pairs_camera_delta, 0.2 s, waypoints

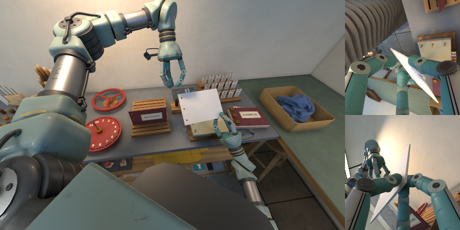R 214 2 592, -40 -92 6, -25 17 95, 0, tips 0 -9 145, 5 5 144, -5 5 144. L 2 -126 533, 12 93 34, -30 -30 91, 21, tips 0 19 146, 16 -9 147, -16 -9 146. Base. Head 28 48. Camera 623, 0 -66 -75

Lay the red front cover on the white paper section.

R: position x=+23 y=+14 z=+23 rotation rx=-10.6 ry=+3.6 rz=+0.2 grip=+29 thumb thumb_x=+0 thumb_y=+26 thumb_z=-18 index index_x=-28 index_y=-18 index_z=-27 middle middle_x=+27 middle_y=-18 middle_z=-26 | L: position x=-54 y=+14 z=+25 rotation rx=+11.4 ry=+1.2 rz=+4.3 grip=+1 thumb thumb_x=+0 thumb_y=+0 thumb_z=+0 index index_x=+0 index_y=+0 index_z=+0 middle middle_x=-1 middle_y=+0 middle_z=+1 | base forward=+0 left=+0 turn_left=+0.0 | head pan=-0.1 tilt=+0.0
